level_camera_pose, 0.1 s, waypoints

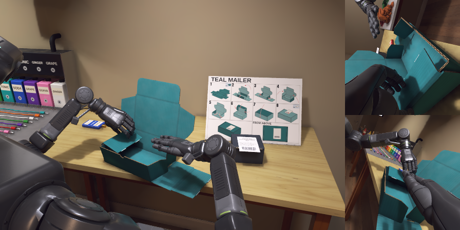R -24 517 765, -43 87 23, -55 -46 69, 26, tips 55 104 75, 26 141 100, 5 149 108, -17 145 97, -40 123 85. L -215 517 995, 29 86 41, -83 1 56, 43, tips 15 -17 124, 21 -76 125, 4 -74 125, -13 -75 121, -27 -77 110. Base. Camera 608, -1 40 92, 100 2 0
R494629441457587523445454569026t500500500i500500500m500500500r500500500l500500500 L446629499529586541417501556043t500500500i500500500m500500500r500500500l500500500 B500500500

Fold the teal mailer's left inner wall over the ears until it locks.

R494629441457587523445454569027i500501498m500505494r500500501 L451624495518596521418502558044
